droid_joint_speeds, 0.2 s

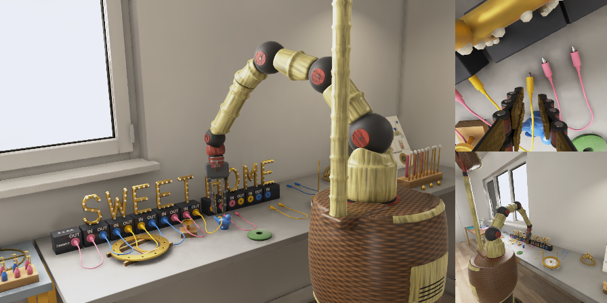R joints -14 40 25 78 9 45 33, 617 181 60, -16 7 -98, -43 -90 0, 22. Torso joints 244. Base. Camera -816 1037 671, 82 -52 -22, -54 -84 -3

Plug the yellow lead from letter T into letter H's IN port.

[0.00, 0.03, 0.01, -0.02, 0.03, -0.01, -0.03, 0.83, 0.000, 0.000, 0.000, 0.00]
